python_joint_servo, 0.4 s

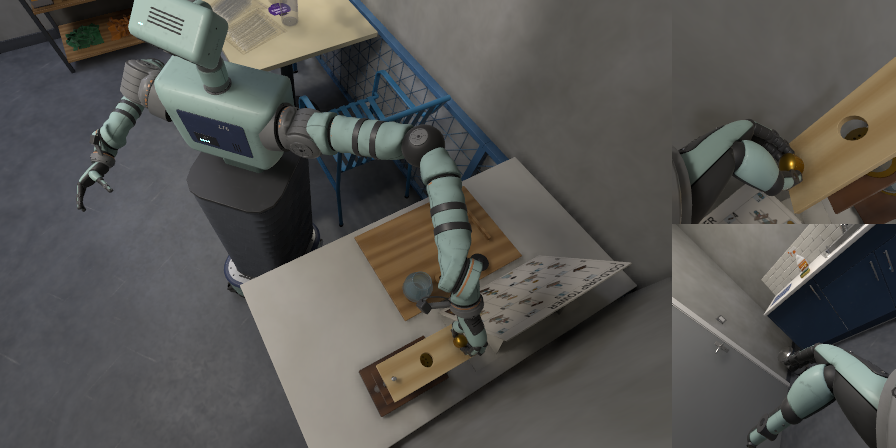R joints -46 36 17 139 68 -17 81, 297 -334 197, 67 73 -10, 69 -67 -28, 81, tips 13 -10 103, 18 89 104, 3 90 105. L joints -2 112 -11 72 108 -59 58, 389 725 300, 0 0 -100, -58 -81 0, 17, tips 13 -25 104, 20 -54 105, 4 -54 104. Torso joints 291. Base. Camera 628 492 1115, -46 -13 -88, -31 95 3
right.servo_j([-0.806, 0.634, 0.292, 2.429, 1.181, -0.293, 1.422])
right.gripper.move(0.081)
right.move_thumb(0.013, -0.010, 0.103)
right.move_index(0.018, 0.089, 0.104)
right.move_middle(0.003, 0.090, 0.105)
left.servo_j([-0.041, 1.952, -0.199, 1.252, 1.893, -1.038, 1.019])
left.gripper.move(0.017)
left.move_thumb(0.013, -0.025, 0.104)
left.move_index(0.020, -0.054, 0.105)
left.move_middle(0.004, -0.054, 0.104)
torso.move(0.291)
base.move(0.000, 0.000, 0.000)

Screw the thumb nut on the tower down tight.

right.servo_j([-0.806, 0.636, 0.292, 2.427, 1.183, -0.291, 1.421])
left.servo_j([0.104, 1.935, -0.405, 1.087, 2.479, -0.928, -0.027])
left.gripper.move(0.001)
left.move_thumb(0.016, -0.055, 0.090)
left.move_index(0.018, -0.039, 0.099)
left.move_middle(0.005, -0.040, 0.098)
